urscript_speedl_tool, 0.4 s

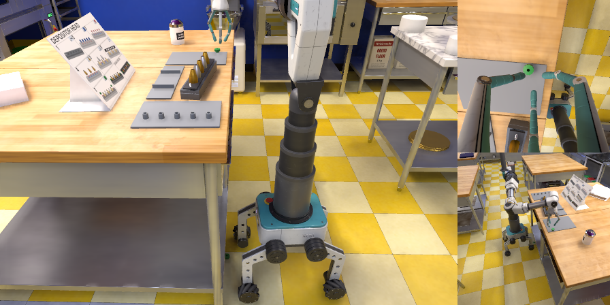R -52 462 1728, -3 100 -1, 89 2 -46, 44, tips 0 -28 199, 25 14 200, -24 14 199. Base. Camera 1438, -1 56 83, 100 2 0

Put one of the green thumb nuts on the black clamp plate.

speedl(in_tool([0.005, -0.020, 0.040, -0.04, 0.02, -0.02]), a=5)
rq_move(190)
set_thumb([0.000, 0.000, 0.000])
set_index([0.000, 0.000, 0.000])
set_middle([0.000, 0.000, 0.000])
set_base([0.000, 0.000, 0.000])
